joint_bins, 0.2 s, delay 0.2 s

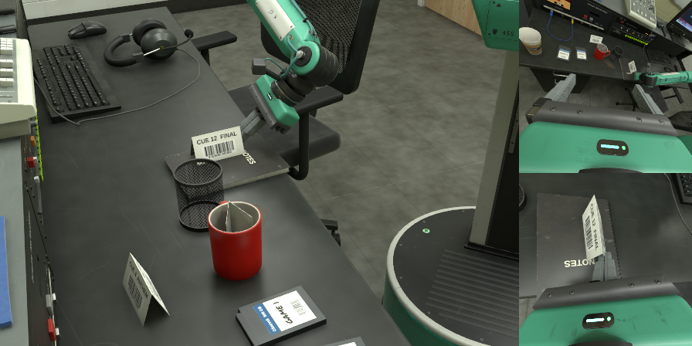R joints 16 83 -48 131 21 -92 89, 409 -522 777, 33 -63 -71, -60 -71 35, 0. L joints 67 31 -36 119 -100 79 29, 536 29 1137, 32 -77 -55, -79 -54 29, 110. Torso joints 552. Camera 1355 3 1385, -75 -38 -54, -44 90 -4

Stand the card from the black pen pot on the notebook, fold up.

127 129 128 129 127 130 128 28 128 128 128 128 128 128 128 255 128
